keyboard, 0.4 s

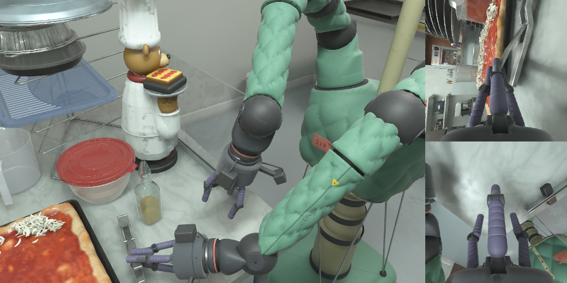R 26 548 574, -26 96 10, -48 -22 85, 66. L -151 583 445, -97 21 11, 23 70 68, 11. Camera 639, 0 56 83, 100 -1 0

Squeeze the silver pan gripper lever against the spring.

R> d2 f1 s2 e1 L> d45 s32 e3 x11
